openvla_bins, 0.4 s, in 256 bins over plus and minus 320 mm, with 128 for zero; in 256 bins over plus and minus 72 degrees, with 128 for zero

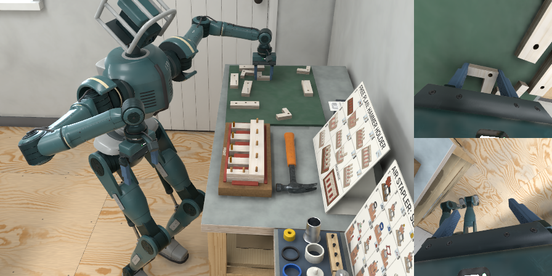R -200 98 1384, 3 82 57, -59 47 -66, 110. L 275 -298 2211, 3 82 57, -100 -2 9, 62. Base. Camera 1899, -3 -82 -56

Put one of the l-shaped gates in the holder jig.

128 128 128 128 128 128 255 127 119 122 128 128 128 123 128 128 128
